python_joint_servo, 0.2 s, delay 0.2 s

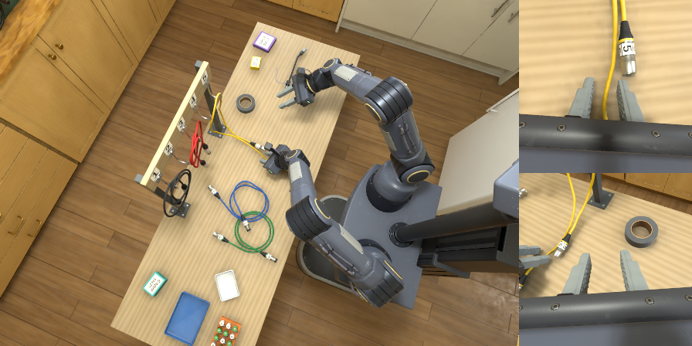R joints -27 39 -70 106 89 59 60, 550 -296 158, 66 39 -64, 50 -86 0, 36. L joints -25 63 14 93 82 -36 99, 539 -108 19, 57 -15 -81, -24 -97 0, 28. Torso joints 478. Base. Camera 403 282 1222, 11 -26 -96, -93 -37 -1
right.servo_j([-0.463, 0.679, -1.216, 1.851, 1.554, 1.024, 1.044])
right.gripper.move(0.036)
left.servo_j([-0.442, 1.095, 0.246, 1.630, 1.425, -0.632, 1.725])
left.gripper.move(0.028)
torso.move(0.478)
base.move(0.000, 0.000, 0.000)

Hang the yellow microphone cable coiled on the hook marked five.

right.servo_j([-0.463, 0.680, -1.216, 1.850, 1.554, 1.024, 1.045])
left.servo_j([-0.444, 1.103, 0.242, 1.630, 1.410, -0.631, 1.741])
left.gripper.move(0.000)
